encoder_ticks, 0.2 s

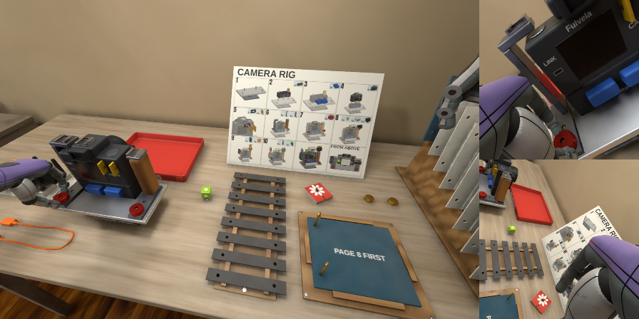R joints 154 83 -83 120 114 -85 4, 387 -272 320, 0 0 -100, 76 64 0, 22, tips 15 21 124, 15 72 125, 6 43 74, -10 40 66. L joints 100 95 -80 114 72 -38 23, 482 411 82, 11 -1 -99, -99 10 -12, 9, tips 20 -32 124, 15 -67 125, 7 -45 63, -10 -43 55. Torso joints 370. Base. Head 0 40. Camera 189 0 439, 77 0 -64, 0 -100 0
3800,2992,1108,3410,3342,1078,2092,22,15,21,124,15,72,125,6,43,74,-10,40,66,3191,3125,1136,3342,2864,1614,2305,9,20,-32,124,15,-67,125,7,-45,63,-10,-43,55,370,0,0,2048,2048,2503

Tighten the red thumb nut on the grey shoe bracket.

3800,2991,1108,3410,3341,1079,2092,22,15,21,124,16,73,125,6,43,74,-10,40,66,3191,3124,1136,3339,2870,1618,2293,0,12,-73,101,23,-20,97,7,-45,63,-10,-42,56,370,0,0,2048,2048,2503
